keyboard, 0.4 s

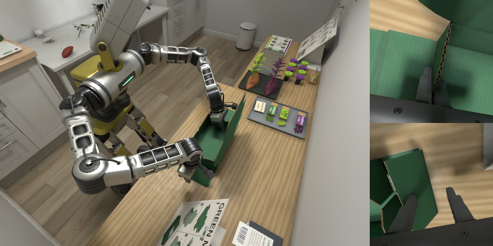R 33 717 353, 5 100 7, -49 9 -87, 50. L 213 764 642, 35 92 -19, -49 0 -87, 3. Base. Camera 1552, 1 75 66, 100 -1 0

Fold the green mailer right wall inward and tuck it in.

R> d7 f45 w12 i1
